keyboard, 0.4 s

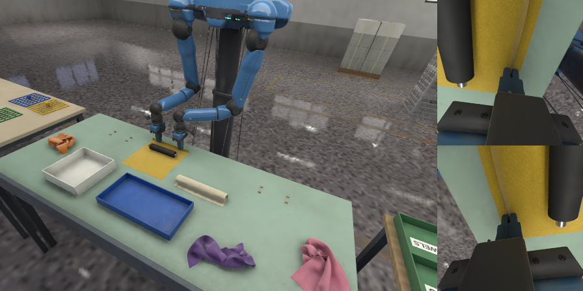R -328 805 1147, 0 100 0, -43 0 -90, 2. L -177 804 1076, 1 100 0, 43 0 90, 2. Base. Camera 824, 5 58 81, 100 -8 0

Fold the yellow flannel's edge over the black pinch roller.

R> a5 r26 s11 z2 L> a5 r27 s11
